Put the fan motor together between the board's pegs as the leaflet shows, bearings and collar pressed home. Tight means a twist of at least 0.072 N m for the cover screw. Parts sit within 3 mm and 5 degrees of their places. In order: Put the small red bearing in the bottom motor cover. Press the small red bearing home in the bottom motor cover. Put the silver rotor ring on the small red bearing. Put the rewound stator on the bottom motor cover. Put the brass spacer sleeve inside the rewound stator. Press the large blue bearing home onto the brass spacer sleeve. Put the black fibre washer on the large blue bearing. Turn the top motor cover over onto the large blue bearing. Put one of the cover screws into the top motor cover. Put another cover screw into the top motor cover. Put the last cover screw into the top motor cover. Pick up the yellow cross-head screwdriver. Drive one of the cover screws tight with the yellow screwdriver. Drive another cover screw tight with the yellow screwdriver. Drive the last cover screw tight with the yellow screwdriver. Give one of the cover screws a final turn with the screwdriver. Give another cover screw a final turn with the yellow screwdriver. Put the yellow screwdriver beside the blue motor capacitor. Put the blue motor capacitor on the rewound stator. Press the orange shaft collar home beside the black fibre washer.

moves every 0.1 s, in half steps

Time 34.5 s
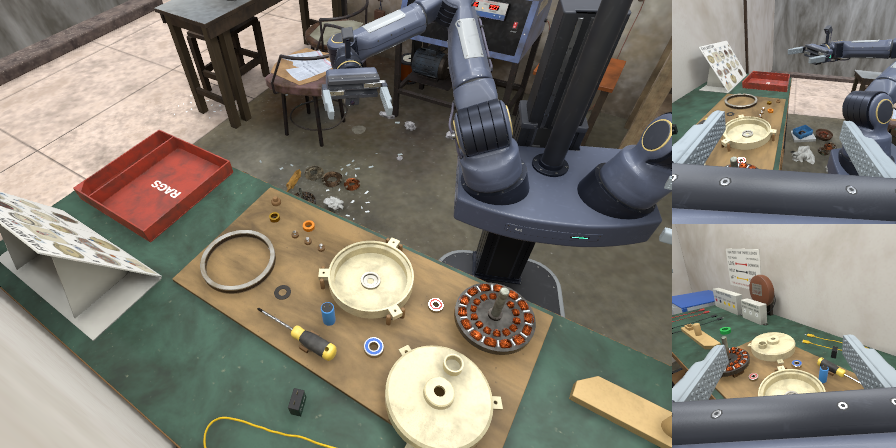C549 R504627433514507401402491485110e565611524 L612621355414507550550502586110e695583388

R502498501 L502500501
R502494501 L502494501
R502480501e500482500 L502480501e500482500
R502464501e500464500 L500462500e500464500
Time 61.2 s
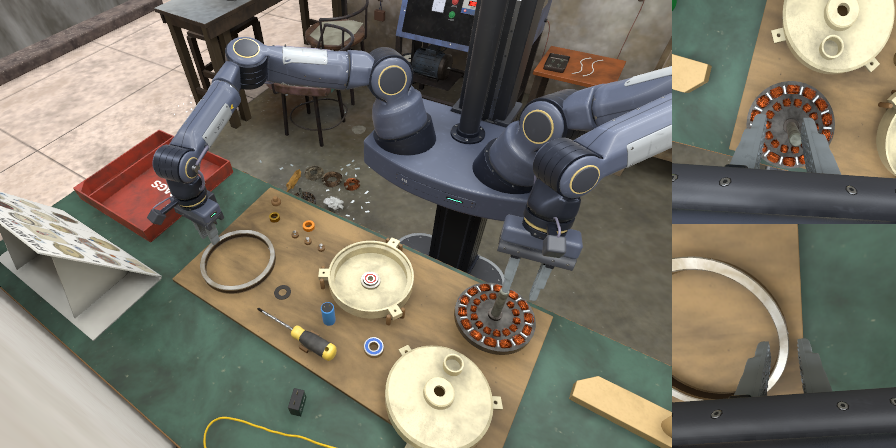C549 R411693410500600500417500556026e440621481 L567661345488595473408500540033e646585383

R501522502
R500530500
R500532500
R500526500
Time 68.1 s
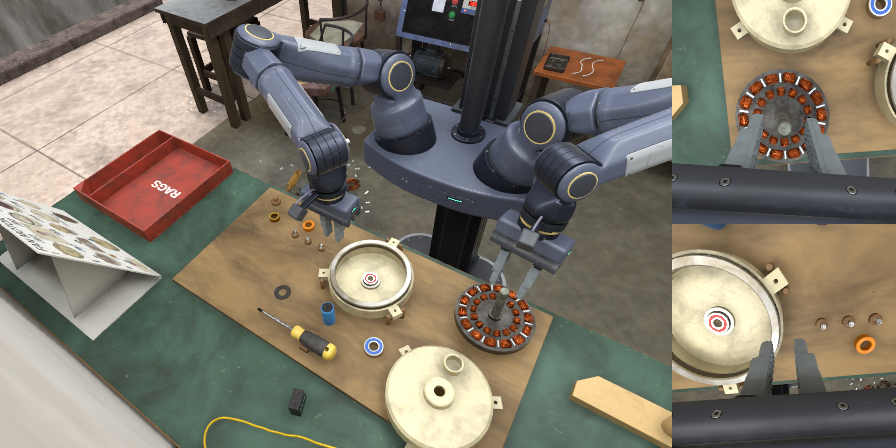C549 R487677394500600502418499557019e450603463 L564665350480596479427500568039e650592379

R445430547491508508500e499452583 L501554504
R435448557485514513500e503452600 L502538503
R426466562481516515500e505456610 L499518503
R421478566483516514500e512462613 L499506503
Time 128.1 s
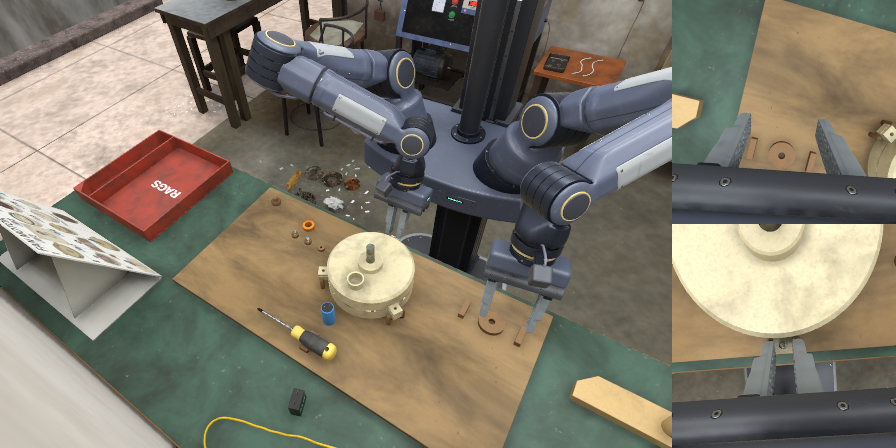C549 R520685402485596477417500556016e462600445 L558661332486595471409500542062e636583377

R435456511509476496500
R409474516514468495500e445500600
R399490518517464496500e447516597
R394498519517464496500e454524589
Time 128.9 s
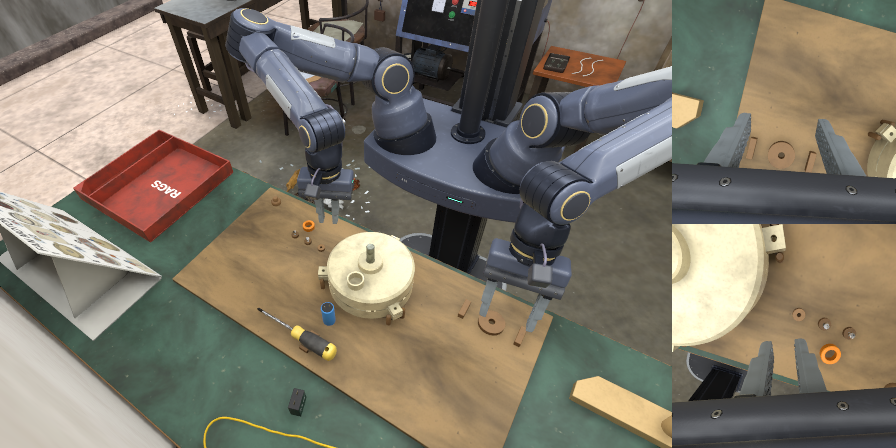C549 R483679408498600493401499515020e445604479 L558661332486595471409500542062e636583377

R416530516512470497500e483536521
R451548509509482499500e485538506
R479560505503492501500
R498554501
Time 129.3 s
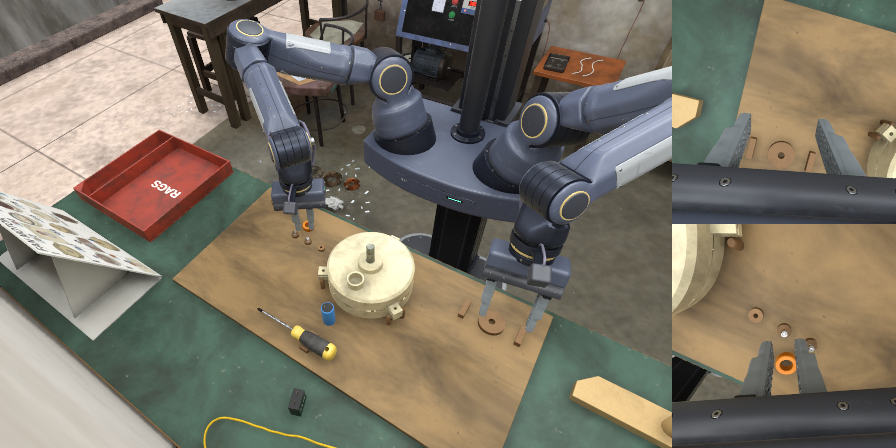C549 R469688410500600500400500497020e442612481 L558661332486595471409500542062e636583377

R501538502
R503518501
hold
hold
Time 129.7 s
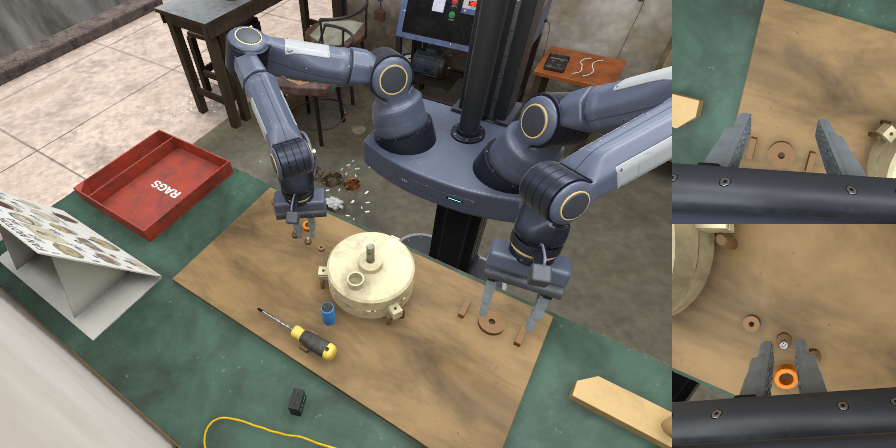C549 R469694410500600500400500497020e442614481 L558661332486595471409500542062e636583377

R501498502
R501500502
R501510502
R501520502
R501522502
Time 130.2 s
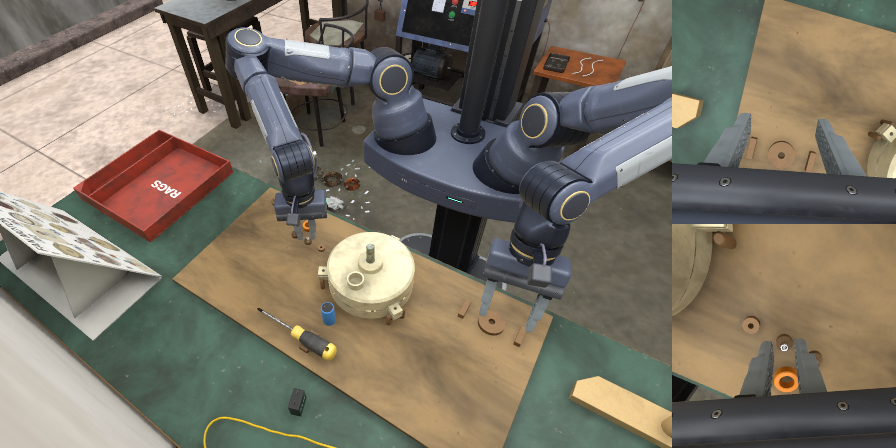C549 R469695410500600500400500497020e441615480 L558661332486595471409500542062e636583377

R501520502
hold
R501504502
hold
R501498502500500500480
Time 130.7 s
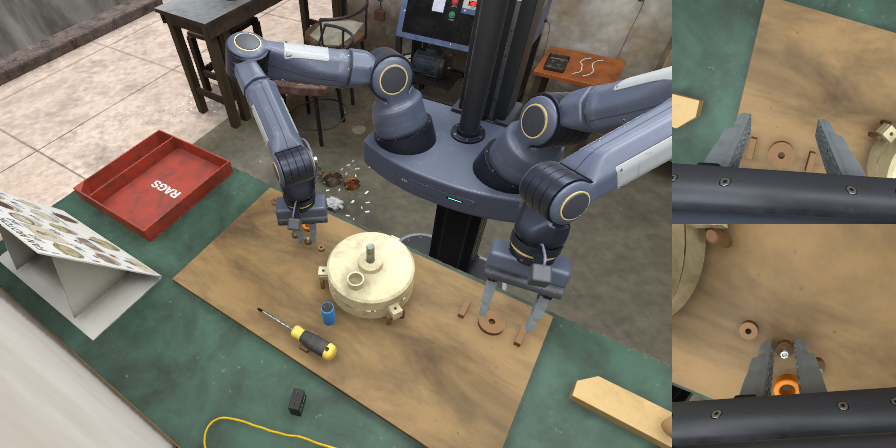C549 R469699410500600500400500497020e441617479 L558661332486595471409500542062e636583377

R501498502
hold
hold
hold
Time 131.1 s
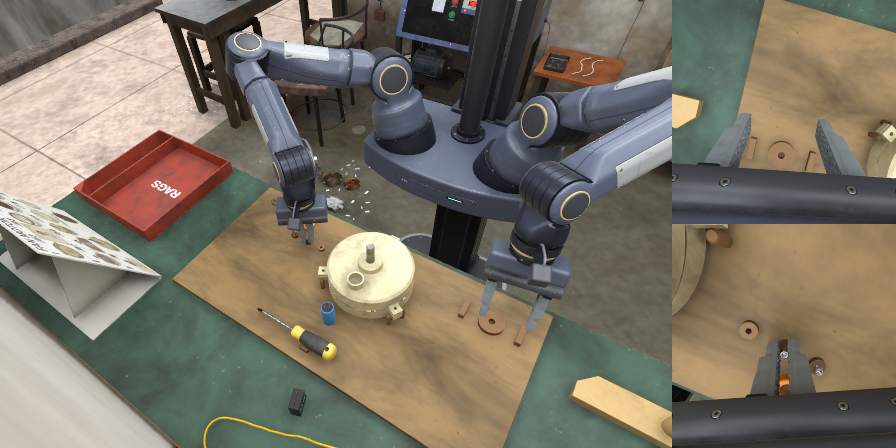C549 R469699410500600500400500497008e441616479 L558661332486595471409500542062e636583377

hold
hold
hold
R501474502e502492503 L520500491
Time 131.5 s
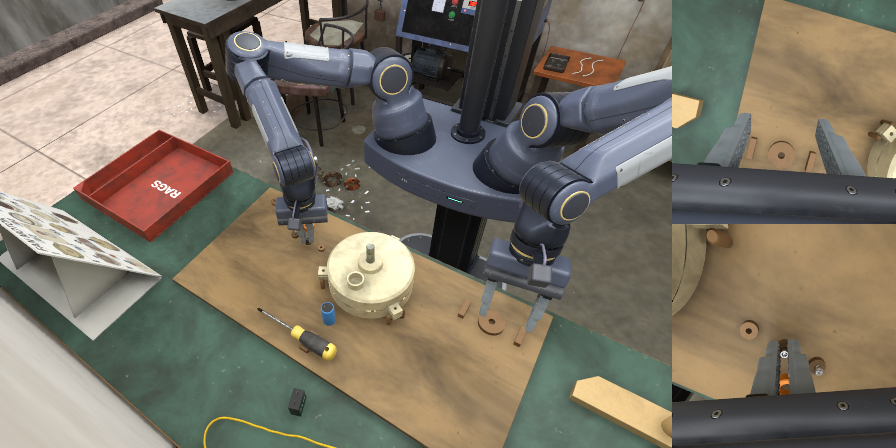C549 R469699410500600500400500497007e441616479 L558661332486595471409500542062e636583377

R503444501e506476508 L540498477
R508414494e512458504 L561498461
R514400485e517450496 L571498454
R527398472500498500500e520454476 L569500455
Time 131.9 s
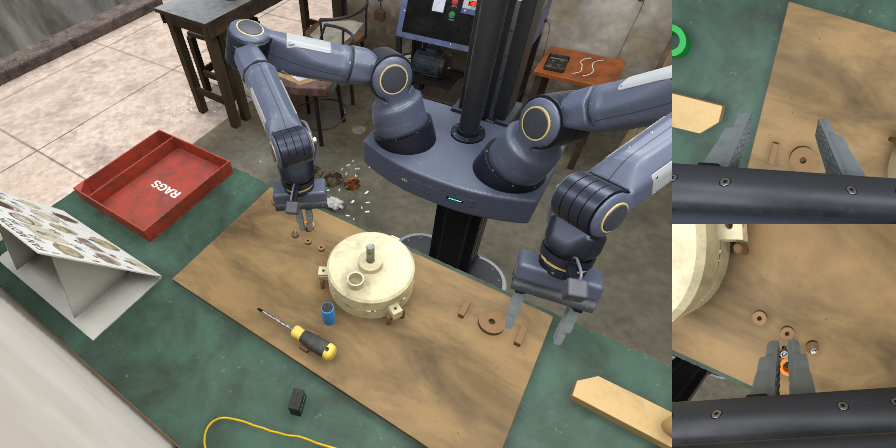C549 R470683408500600500400500497007e443609481 L569661325486595471409500542062e642584380

R540406459500494500500e522464458 L559498462
R551426443500488500500e524478433 L542498474
R562444431500480500500e526490417 L529498483
R571466423500478500500e530502402 L514498493
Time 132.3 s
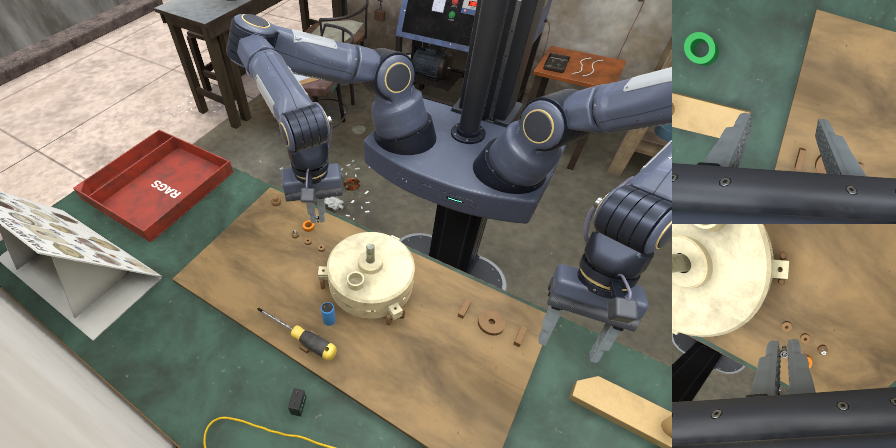C549 R480667397500600500401500489007e448603468 L578661319486595471409500542062e646585382

R574482420500478500500e535512399
R576492419500480500500e542516399
R574498420500482500500e547518405
R573498419498482501500
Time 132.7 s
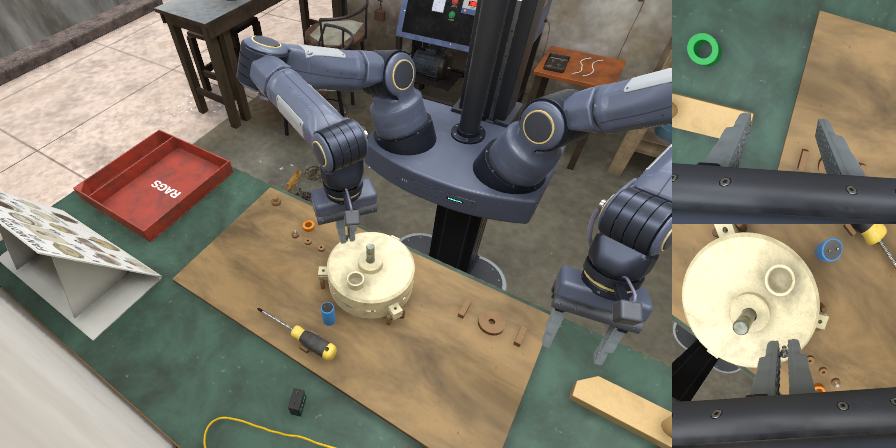C549 R496665380500600501403500474007e457606447 L579661318486595471409500542062e646585382

R573500419497480499500
R574506420497478499500
R569516424497478499500
R558542436498486501500
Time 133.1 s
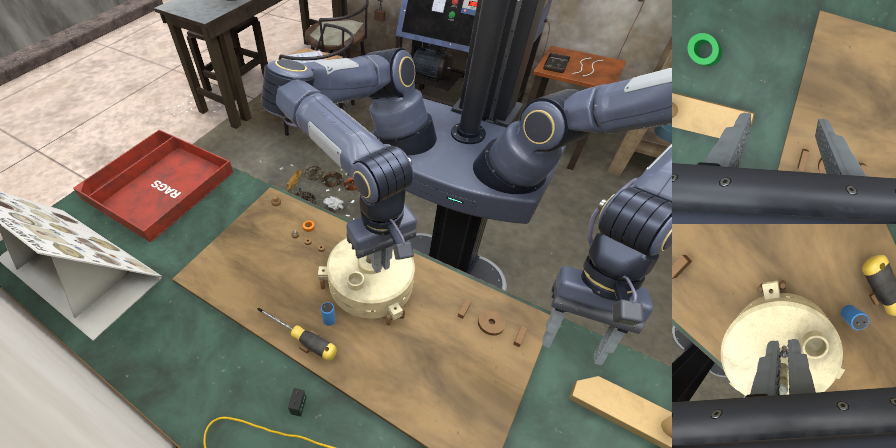C549 R511666363500600500408500460007e471610430 L579661318486595471409500542062e646585382

R542568452500492500500
R524578474
R507572493e499542488
R498558504e491536497
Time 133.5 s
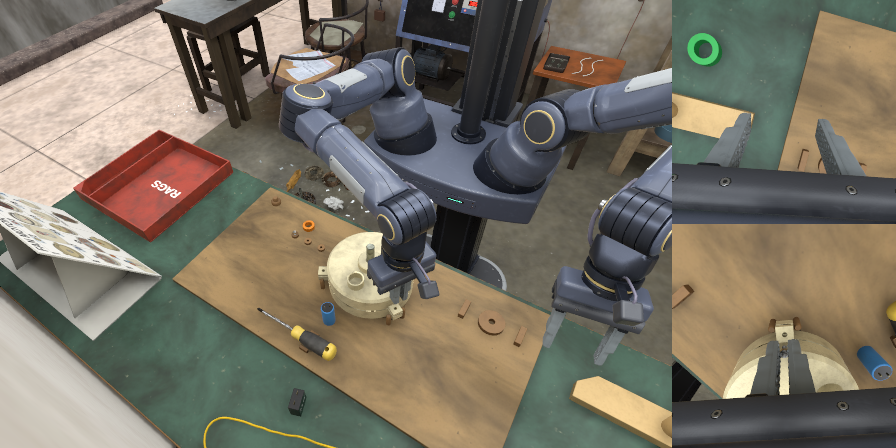C549 R517679356500600501410500457007e477618422 L579661318486595471409500542062e646585382

R496540505
R499518503
hold
R499498503
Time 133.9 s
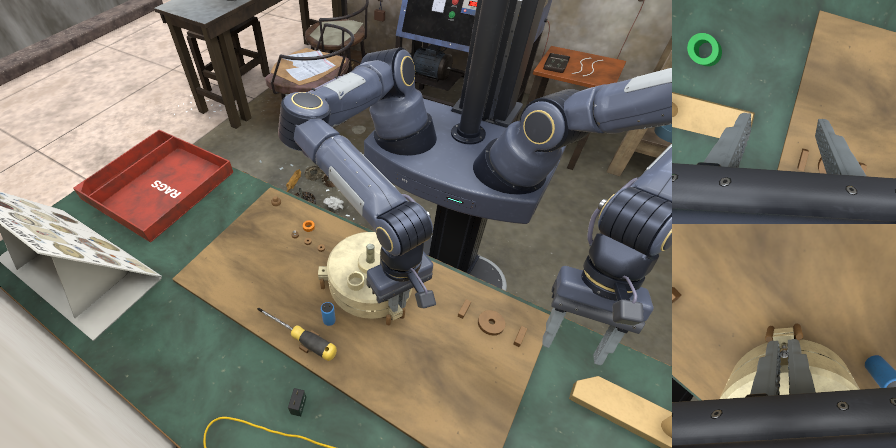C549 R517687356500600501410500457007e476621422 L579661318486595471409500542062e646585382

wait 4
R498498504 L498498504
hold
hold
hold
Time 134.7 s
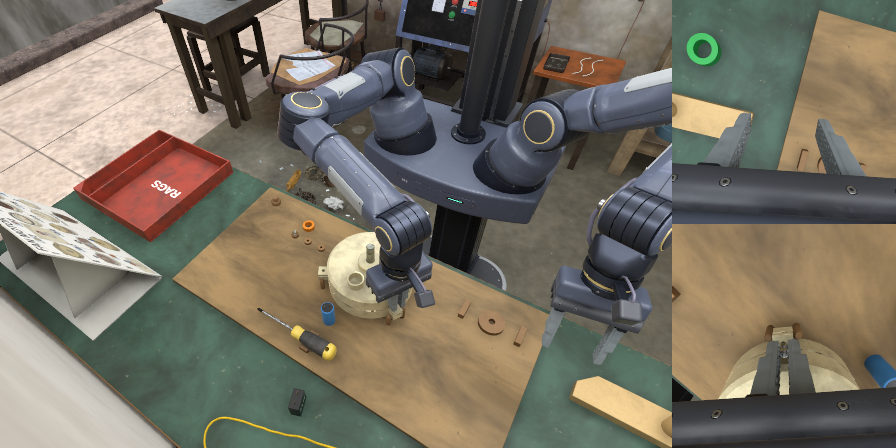C549 R517687356500600501410500457007e475621422 L578661318486595471409500542062e646585382

R499502503497500499500
R501506502
R501510502
R502510503
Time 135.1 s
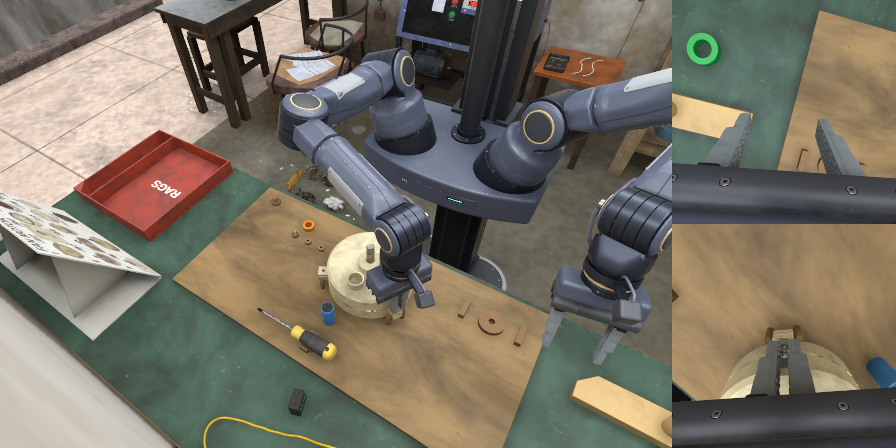C549 R517688356500600500410500457007e475622422 L579661318486595471409500542062e646585382

R501510504
R499508503
R499506503
hold
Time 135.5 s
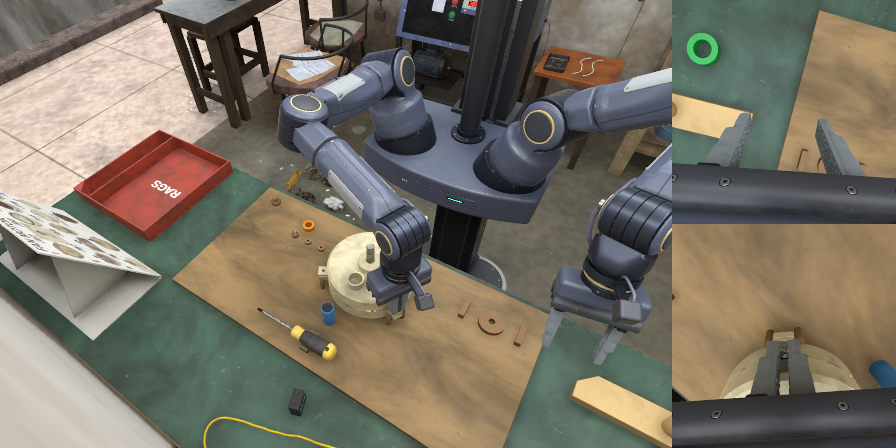C549 R517690356500600500410500457007e475623422 L578661318486595471409500542062e646585382

hold
hold
hold
hold
R501496502
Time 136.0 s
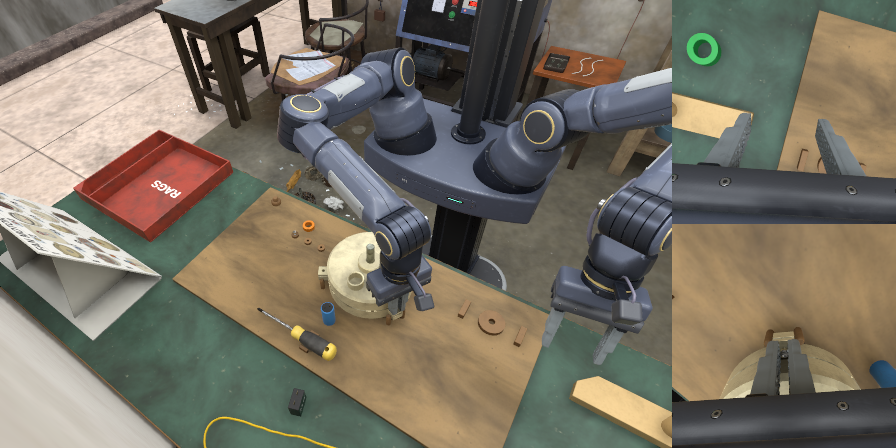C549 R517690356500600500410500457007e475623422 L578661318486595471409500542062e646585382

hold
hold
R499498503
hold
hold
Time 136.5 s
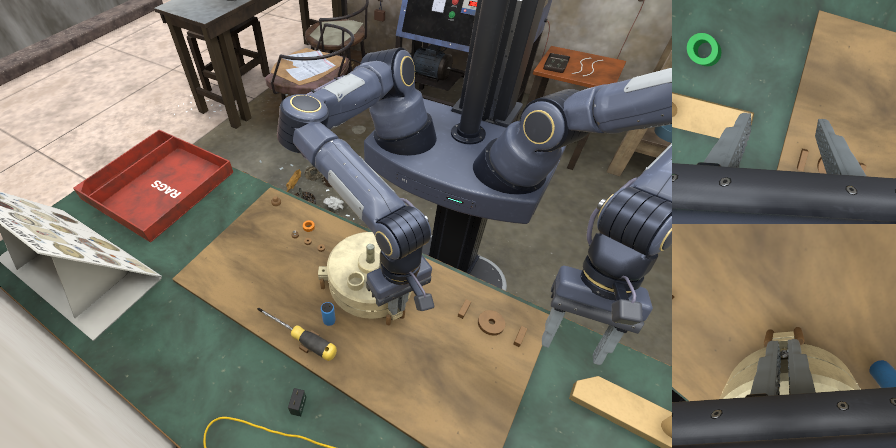C549 R517690356500600500410500457007e475623422 L579661318486595471409500542062e646585382

hold
R499498503500500500510
R499498503500500500508
hold
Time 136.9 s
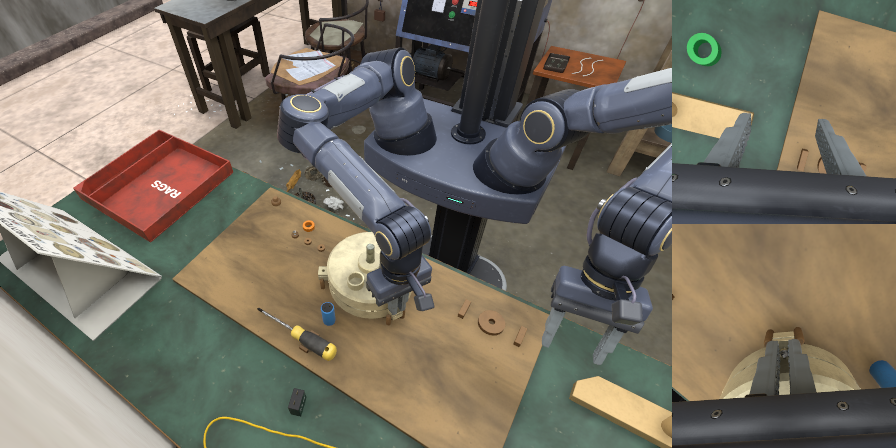C549 R517690356500600500410500457016e475623422 L579661318486595471409500542062e646585382

hold
hold
hold
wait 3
R499474503
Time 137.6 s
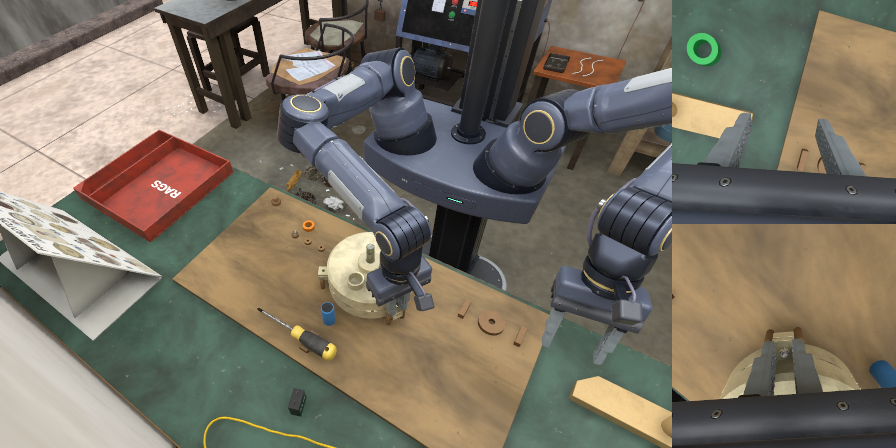C549 R517690356500600500410500457015e475623422 L579661318486595471409500542062e646585382

R499446506
R490420514
R478410525500502500505
R464418539500516500500
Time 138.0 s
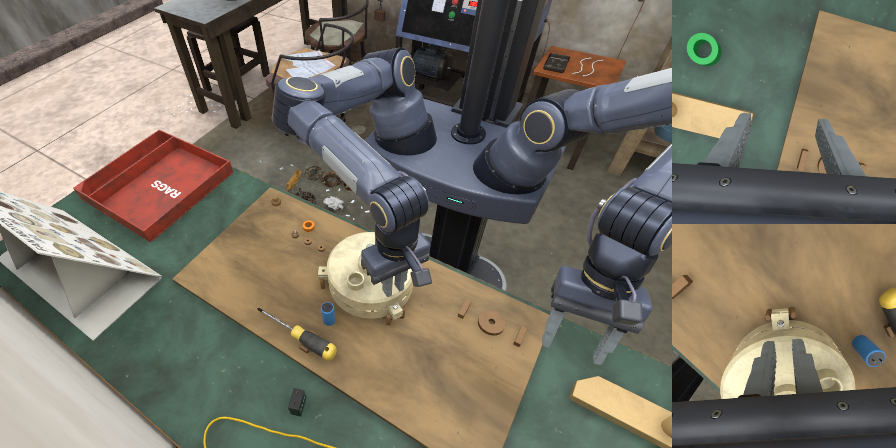C549 R514674359500600499409500458015e474615425 L579661318486595471409500542062e646585382

R454434550500534500500
R444454560500552500500
R439468566500564500500e450470565
R433482572502570499500
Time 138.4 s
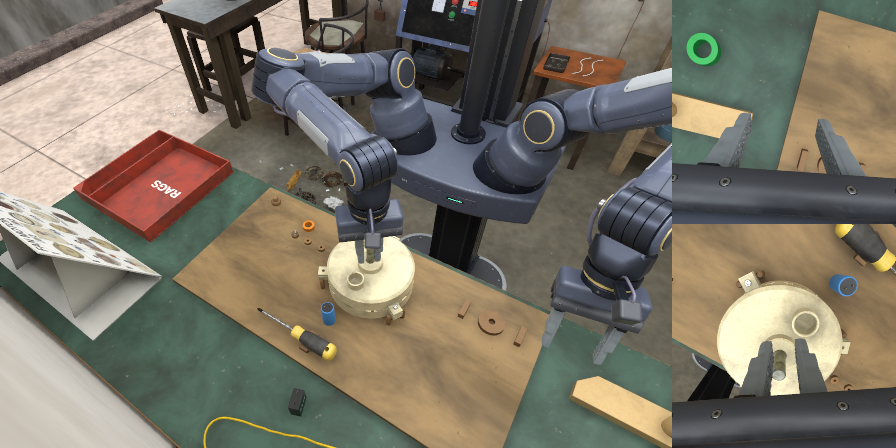C549 R503665372500600499400500496020e464606438 L578661318486595471409500542062e646585382

R428490578502568499500
R426494580500564500500
R426498580500564500500
R427500581502562499500e468476592
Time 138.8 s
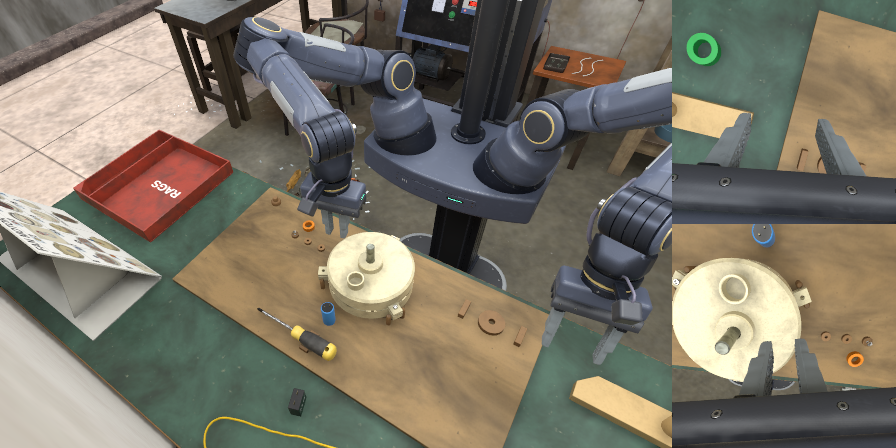C549 R487664387500600499409500542020e455600457 L578661318486595471409500542062e646585382

R426500580502560499500e475478592
R424498581500562500500e482474594
R428498578500562500500e491472591
R433506575502566499500
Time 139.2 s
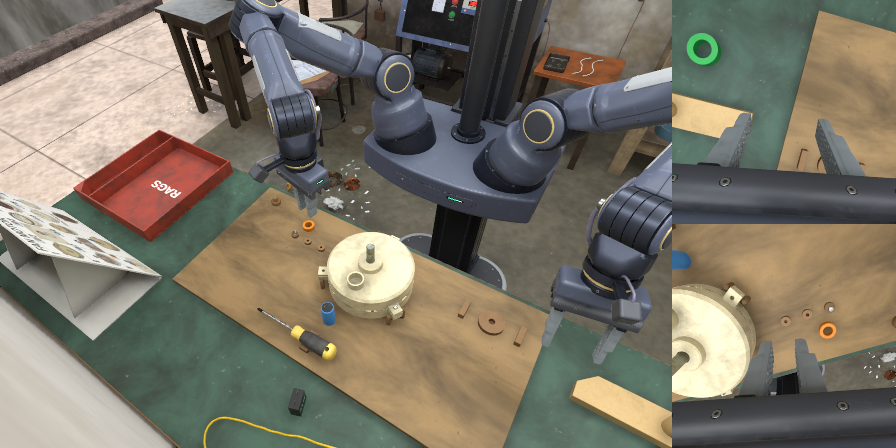C549 R472664404500600499437501578020e451594477 L578661319486595471409500542062e646585382

R435516571502566499500
R442534564501552502500
R453554552501532502500
R471578532500516500500e481532515
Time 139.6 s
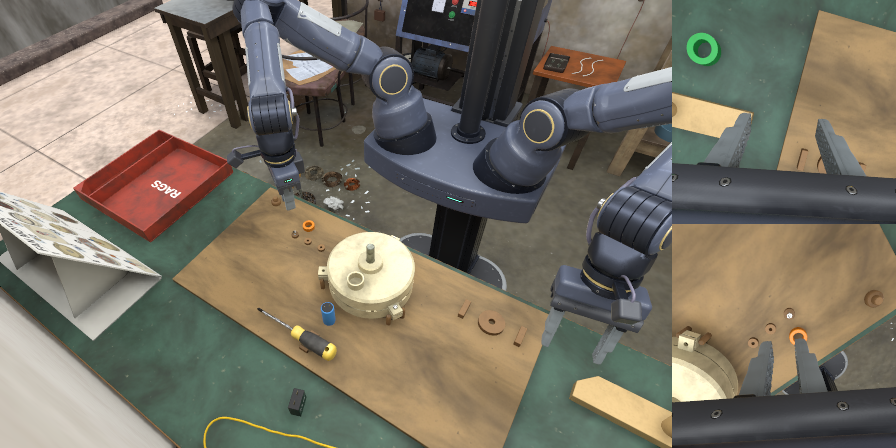C549 R460673416500600500466500594020e452591490 L578661319486595471409500542062e646585382

R487592513e472546495
R499586506e474546484
R501570502
R501550502
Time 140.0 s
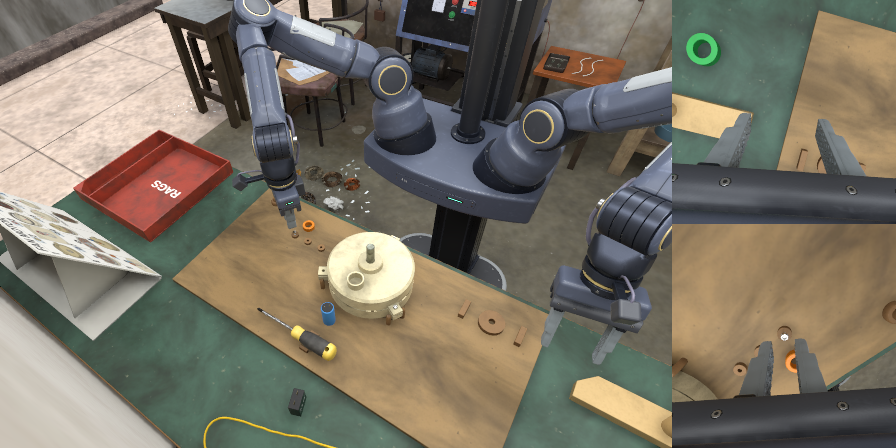C549 R460690416500600500467500594020e447600488 L578661318486595471409500542062e646585382

R501536502 L501498502
R501518502
hold
R501498502
hold
R501500502
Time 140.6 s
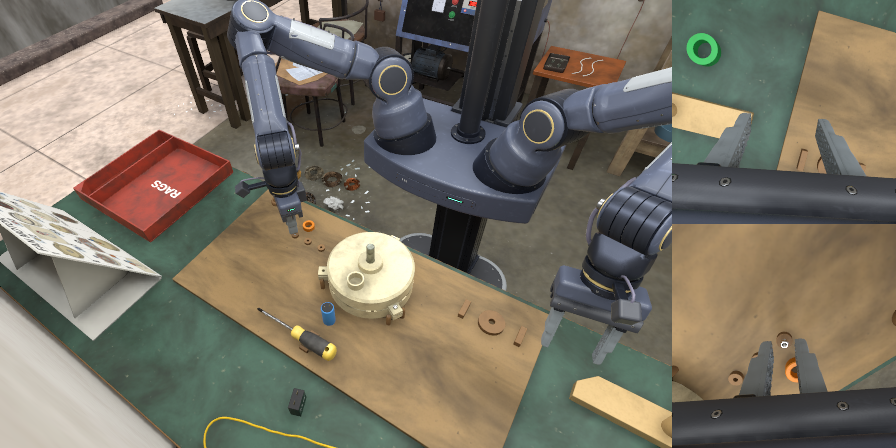C549 R460694416500600500466500594020e446602486 L578661318486595471409500542062e646585382

R501510502
R501520502
R501524502
R499520503
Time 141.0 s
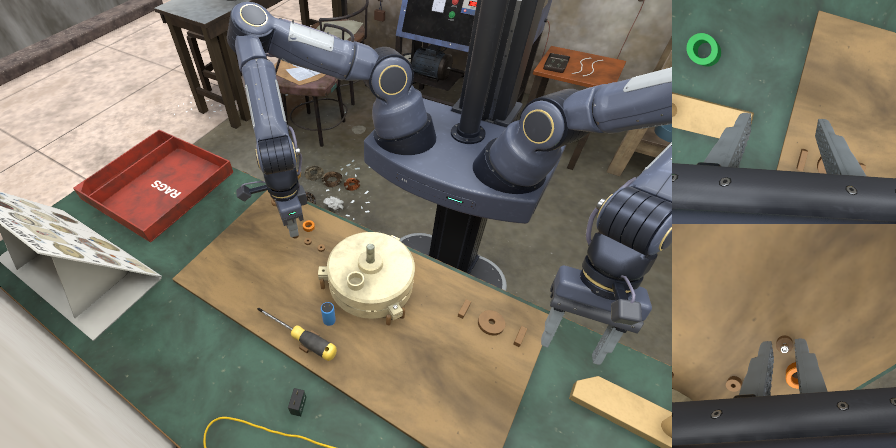C549 R460697416500600500467500594020e445604485 L578661318486595471409500542062e646585382

R501512502
hold
hold
R498498501500500500480
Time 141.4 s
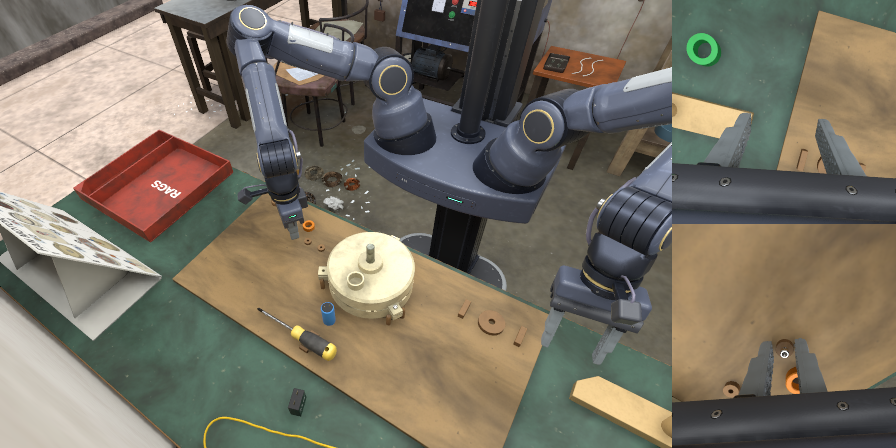C549 R460699416500600500466500594020e444605485 L578661318486595471409500542062e646585382

hold
R501498502
hold
hold
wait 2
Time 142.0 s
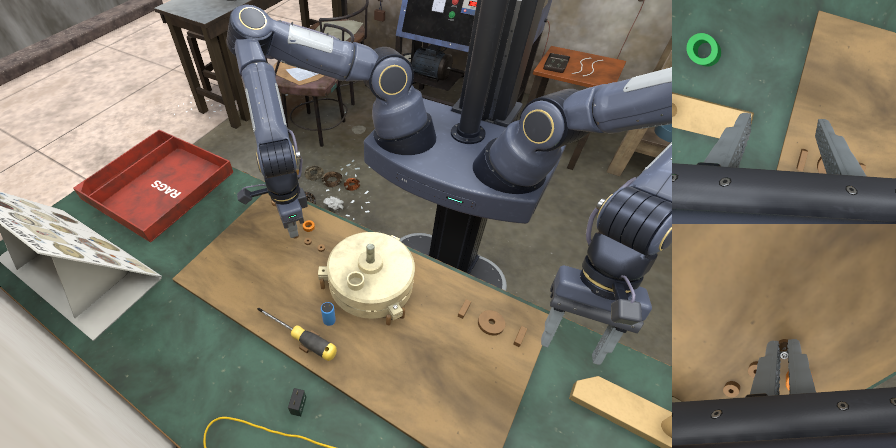C549 R460699416500600500466500594008e444605485 L578661318486595471409500542062e646585382

hold
R499472503
R502442499e511474509
R510424483500506500500e516468499
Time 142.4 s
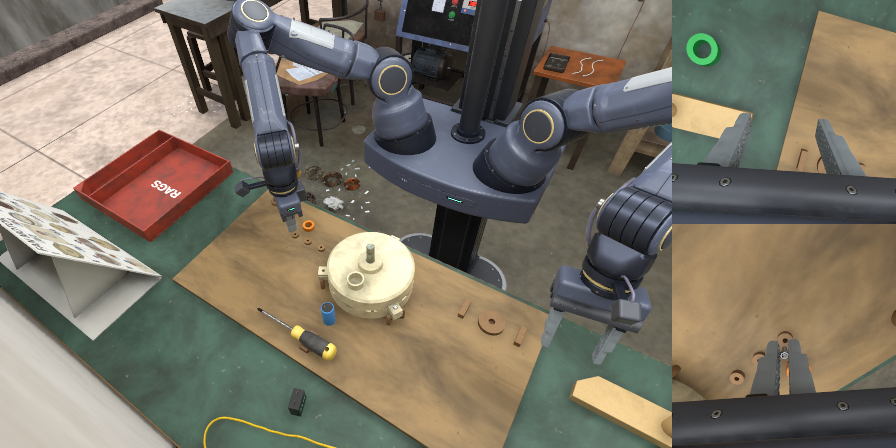C549 R460691416500600500467500594008e446602486 L578661318486595471409500542062e646585382

R523424463500514500500e516472474
R540450434500524500500e513488438
R551478412500532500500e510508408
R556500404502534499500
